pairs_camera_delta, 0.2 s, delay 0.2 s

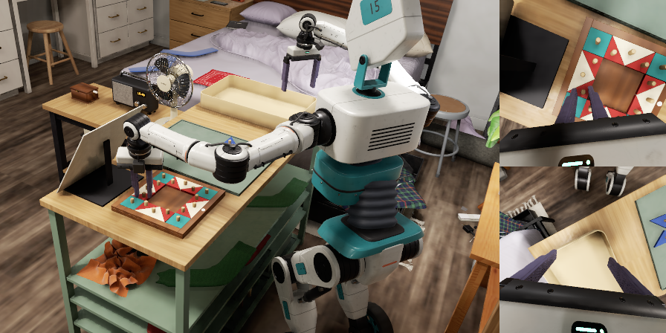R 200 -330 1951, -8 85 52, -89 18 -43, 128. L -331 82 1478, -9 74 66, 100 4 9, 27. Base. Camera 1687, 8 -85 -52

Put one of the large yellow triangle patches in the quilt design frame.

L: position x=+6 y=-23 z=-8 rotation rx=+0.0 ry=+0.0 rz=+0.0 | base forward=+0 left=+0 turn_left=+0.0
